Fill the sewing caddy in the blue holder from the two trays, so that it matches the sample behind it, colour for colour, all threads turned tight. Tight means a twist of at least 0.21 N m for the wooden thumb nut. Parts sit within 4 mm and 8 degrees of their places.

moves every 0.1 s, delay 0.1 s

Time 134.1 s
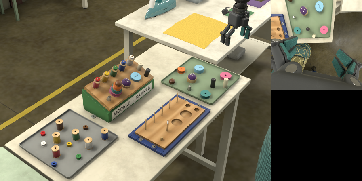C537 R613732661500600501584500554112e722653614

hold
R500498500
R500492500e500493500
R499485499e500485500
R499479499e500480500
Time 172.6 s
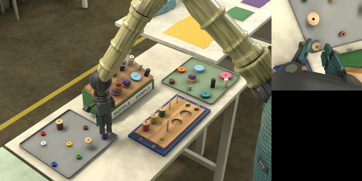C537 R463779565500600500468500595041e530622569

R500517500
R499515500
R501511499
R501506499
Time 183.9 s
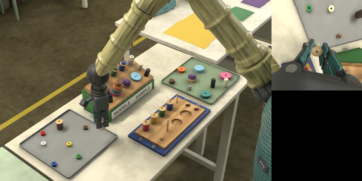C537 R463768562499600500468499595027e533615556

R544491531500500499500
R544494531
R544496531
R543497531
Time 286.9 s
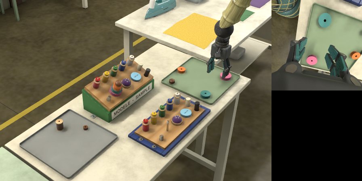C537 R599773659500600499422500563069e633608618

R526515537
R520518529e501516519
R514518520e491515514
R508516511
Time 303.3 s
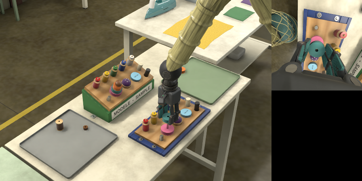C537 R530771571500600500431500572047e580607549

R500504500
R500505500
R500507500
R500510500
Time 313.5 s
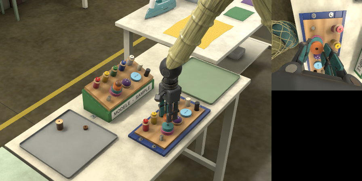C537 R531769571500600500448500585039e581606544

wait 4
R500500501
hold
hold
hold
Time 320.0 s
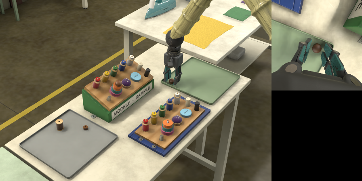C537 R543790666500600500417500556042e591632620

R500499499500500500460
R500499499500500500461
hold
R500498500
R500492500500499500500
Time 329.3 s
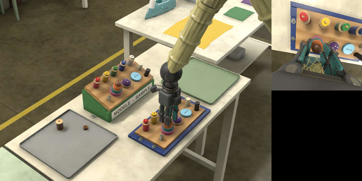C537 R531773571499600501562500579037e581607560

R501500499500451500500
R500500500500451500500
R500500500500452499500e507506535
R500500500500451499500
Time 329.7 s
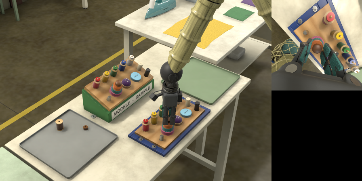C537 R531773571499600500490500599037e585608573

R500501500500450500500
R500501499500451500500
R500500499500453500500
R500500500500455500500
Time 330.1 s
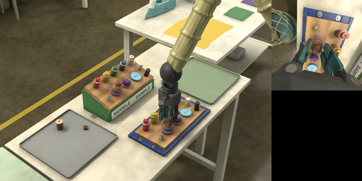C537 R531774571500600501424499565037e588612589

R501500500500459500500
R500500499500467500500
R500500499500475500500e505512523
R500500499500480500500
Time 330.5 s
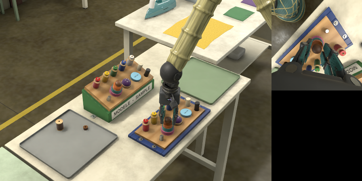C537 R531774571499600501400499508037e591617602

R500500500500486500500
R500500500500494500500
hold
hold
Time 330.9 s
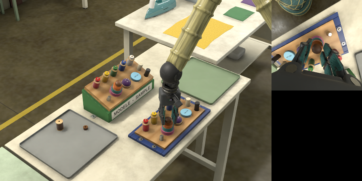C537 R531774571499600501401499486037e593620608

R500500500500500500463
R500500500
hold
hold
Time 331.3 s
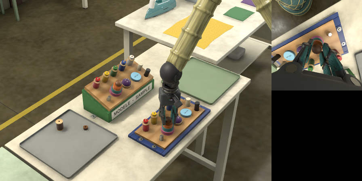C537 R531774571499600501401499486027e593621608

R500499499500504500500
R500499499500514500500
R500499499500525500500
R500500499500538500500
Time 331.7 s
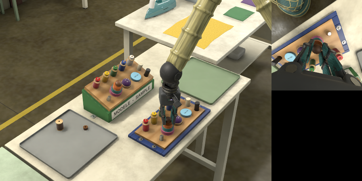C537 R531774571499600500400499496027e592619606

R500500499500547500500
R500500499501551500500
R500500499501552500500
R500500499501552500500
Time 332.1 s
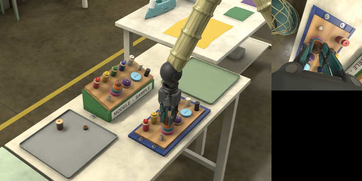C537 R531774571499600500420499559026e589613591

R500500500501551500500
R500500500500552500500
R500500500500552500500
R500500500501552499500e492497468
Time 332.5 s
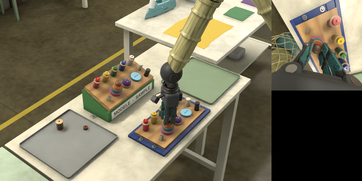C537 R531774571499600500488500599026e585609575

R500500500500552499500
R500500500500552500500
R500500500501552500500
R500500500501552500500
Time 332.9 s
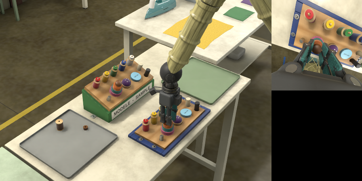C537 R531774571499600500563501577026e581608561

R500500500501552500500
R500500500501552500500
R500500500501551500500
R500500500501551500500
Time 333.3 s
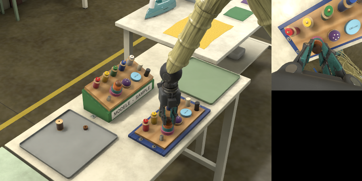C537 R531774571499600500600501507026e578609547

R500500500501552500500
R500500500501552500500
R500500500501552500500
R500500500501548500500e493511468
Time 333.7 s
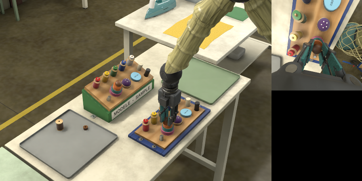C537 R531774571499600500574501433026e574612530

R500500501500546500500e496506483
R500500501500545500500e499502496
R500500501501543500500e502498505
R500500500500537500500e501498504
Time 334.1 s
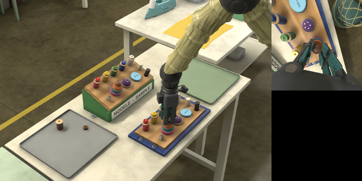C537 R531774571500600500511500401026e572615522

R500500500500530500500e500500498
R500500500501523500500e500500500
R500500500500517500500
R500500500500509500500
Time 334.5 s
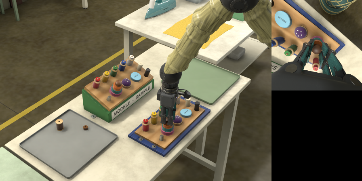C537 R531774571500600500464500407026e573615523

hold
hold
R500500500501500500510
hold
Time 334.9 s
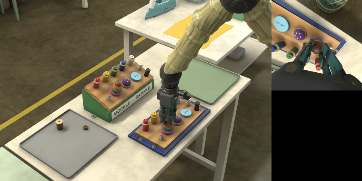C537 R531774571500600500456500410026e572615522

hold
hold
R501500500500498500500
R501500500500490500500
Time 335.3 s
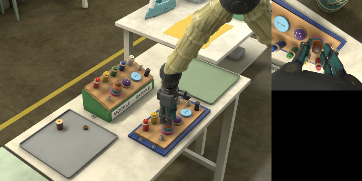C537 R531774571500600501456501410037e572615521

R500500500500479500500
R500499500500466500500
R500499500500456500500
R500499500499451500500
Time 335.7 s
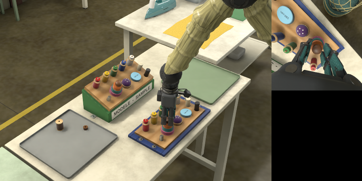C537 R531774571499600501486501401036e574613528

R500500499499449500500
R500500500500449500500
R500500500500449500500e507495533
R500499499500449500500e507496534
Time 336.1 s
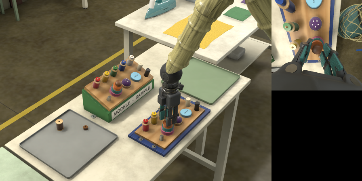C537 R531774571499600500560501420036e577609544

R500499500500449499500
R500500500500449499500
R500500499500449500500e507500532
R501500499500449500500
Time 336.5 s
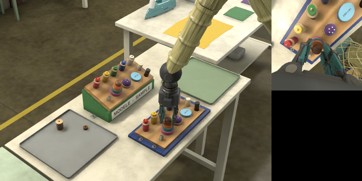C537 R531774571500600500599500487036e580608557

R501500500500449500500
R500500500500449500500e508503533
R500500499500449500500
R500500500500449500500
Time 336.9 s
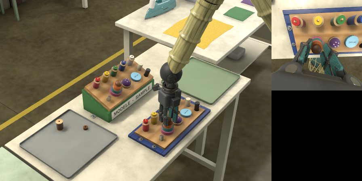C537 R531774571499600500579500561037e584609572

R500499500500449500500e508508537
R500499499500449500500
R500500500500449500500
R500500500500449500500e510515541
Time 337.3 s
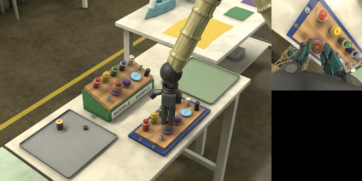C537 R531774571499600500511500599036e588612588

R500500499500449499500
R501500499500449500500e510519541
R500500500500449500500
R500500500500452500500e509520535
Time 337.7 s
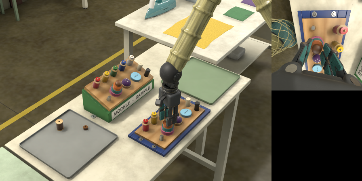C537 R531774571499600500437499577036e592619606

R500500499500457500500
R500500499500464500500e506517524
R500500499500470500500
R500500500500478500500
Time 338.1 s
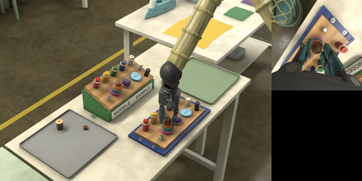C537 R531774571499600501402499522036e595627619

R500499499500484500500
R500499499500491500500
hold
hold
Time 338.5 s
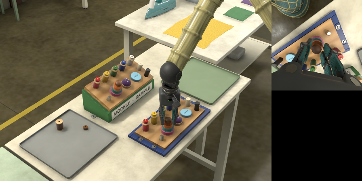C537 R531774571499600501400499496036e597630623

R500500499500500500463
hold
hold
hold
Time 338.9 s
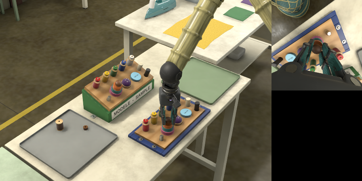C537 R531774571499600500400499495027e596630623

R500500500500502500500
R500500500500511500500e499498497
R500500500500521500500
R500500500500534500500
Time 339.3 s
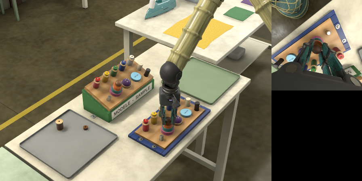C537 R531774571499600500400499503027e596630622

R500500500500545500500e493481472
R500500500500551500500
R501500500501552500500e490479463
R501500500501552500500
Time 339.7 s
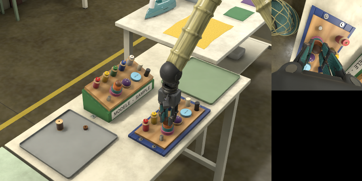C537 R531774571499600500421499562026e594622611

R501500500501552500500
R501500500501553500500
R501500500501552500500
R501500500500552500500e490489460
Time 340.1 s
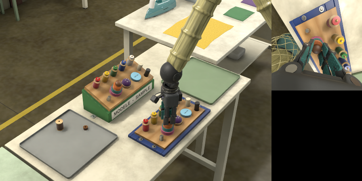C537 R531774571499600500490500600026e589614593

R501500500500552499500
R501500500501552499500
R500500500501553500500e491494462
R500500500501553500500
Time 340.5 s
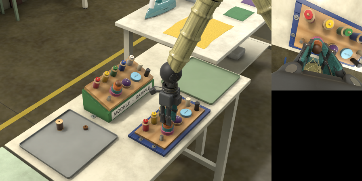C537 R531774571499600500565501576026e585609577

R500500500501552500500
R500500500501552500500
R500500500501552500500
R500500500501552500500e492501468
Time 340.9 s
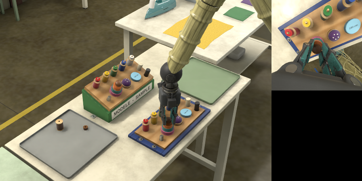C537 R531774571499600500600501504026e581608562

R500500500500552500500
R500500500500552500500
R500500500501552500500
R500501500501552499500
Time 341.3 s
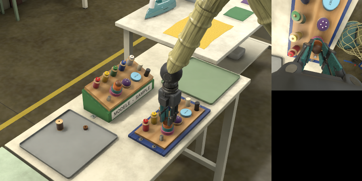C537 R531774571499600500572501431026e578608549

R500501500500552500500
R500501500500549500500e492509465
R500501500501544500500
R500501500501537500500
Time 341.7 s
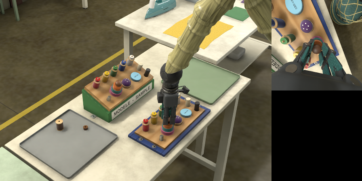C537 R531774571499600500501500400026e575611534

R500501500501530499500e494509476
R500501501501523499500
R500500501500516500500
R500500500501508500500
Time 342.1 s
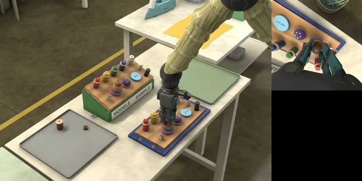C537 R531774571499600500455500411026e573615523

hold
R500500500500500500500
hold
R500500500500499500510
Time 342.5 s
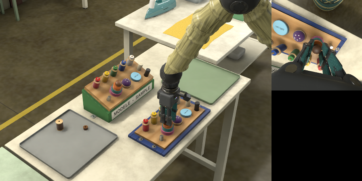C537 R531774571499600500448500415026e572615521

hold
hold
hold
R500500500500498500500
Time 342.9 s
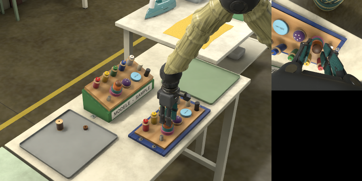C537 R531774571499600500448500414037e572615521

R500500500500490500500
R501500500500480500500
R501500500500466500500
R500500500500455500500
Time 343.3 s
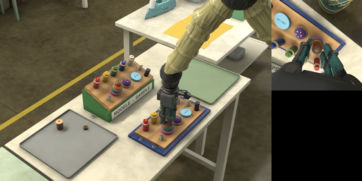C537 R531775571499600500469500405037e573614525

R500499500500450500500
R500499500500449500500
R500500499500449500500
R500500499500449499500
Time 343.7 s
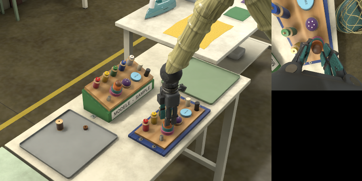C537 R531774571499600500544501410037e576610540

R500500500500448499500e507496533
R500499500500449500500
R500499500500449500500
R501500499500448500500
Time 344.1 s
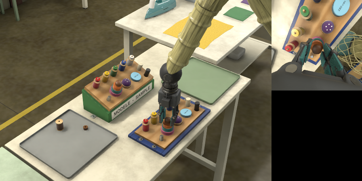C537 R531774571499600501595501469037e579608554

R500500499500448500500
R500500500500449500500e507502534
R500500500500449500500
R500500500500449499500
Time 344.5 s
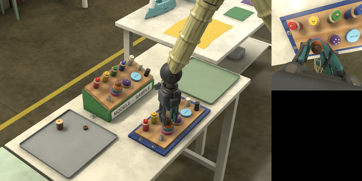C537 R531774571499600501588501548037e583608567

R501500500500449499500
R500500499500449500500e509507537
R500500500500449500500
R500500500500448500500
